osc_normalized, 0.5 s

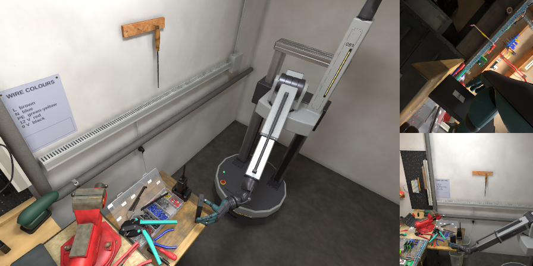R 811 -17 70, 47 -88 0, 88 47 -5, 89, tips 15 -7 122, 22 97 121, 4 98 123, -12 100 119, -28 100 99. Camera 1303 225 1037, -64 -40 -66, -60 79 11

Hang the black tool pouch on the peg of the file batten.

[-0.002, -0.005, 0.135, 0.278, 0.126, 0.001, -0.82, 0.001, 0.027, 0.000, 0.000, 0.000, 0.000, 0.000, 0.000, 0.000, 0.001, -0.006, 0.001, -0.001, -0.017, 0.012]
